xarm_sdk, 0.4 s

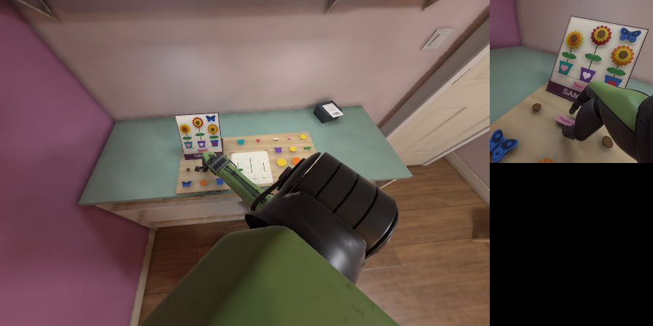R 552 -219 35, 27 29 -92, 82 -57 6, 15, tips 15 26 125, 15 69 125, 6 43 74, -10 40 66. Base. Head -46 57. Camera 98 -50 756, 37 -39 -84, -72 -69 0
arm.set_servo_cartesian([551.9, -219.4, 34.7, 176.4, -23.0, 56.3])
arm.set_gripper_position(132)
arm.move_thumb(15.0, 26.4, 124.6)
arm.move_index(15.3, 69.3, 125.4)
arm.move_middle(6.2, 43.3, 74.1)
arm.move_ring(-10.0, 40.3, 65.9)
base.move(0.0, 0.0, 0.0)
head.move(-46.3, 57.5)

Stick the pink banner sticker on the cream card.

arm.set_servo_cartesian([553.1, -219.5, 23.5, 177.1, -22.6, 56.0])
arm.set_gripper_position(32)
arm.move_thumb(14.8, 34.5, 123.7)
arm.move_index(15.3, 60.1, 124.6)
arm.move_middle(6.2, 43.3, 74.3)
arm.move_ring(-10.0, 40.3, 66.0)
